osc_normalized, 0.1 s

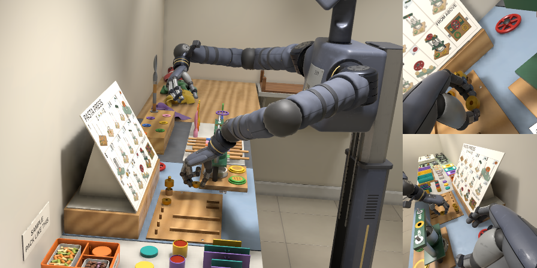R 502 -243 1057, -42 53 -73, 78 62 0, 62, tips 14 8 124, 24 85 125, 6 85 125, -10 40 66, -22 39 60. L 497 84 856, 0 0 -100, -95 31 0, 22, tips 16 -29 124, 24 -65 125, 6 -65 125, -10 -40 60, -21 -40 54. Base. Camera 717 1595 1521, -14 -94 -31, -99 13 6

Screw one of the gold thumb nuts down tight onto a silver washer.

[0.000, 0.000, 0.000, 0.000, 0.000, 0.000, -0.29, 0.000, 0.000, 0.000, 0.000, 0.000, 0.000, 0.000, 0.000, 0.000, 0.000, 0.000, 0.000, 0.000, 0.000, 0.000, -0.001, -0.029, 0.143, 0.001, -0.001, 0.043, 0.85, 0.000, 0.000, 0.000, 0.000, 0.000, 0.000, 0.000, 0.000, 0.000, 0.000, -0.006, -0.009, 0.000, -0.003, -0.008, 0.000, 0.000, 0.000]
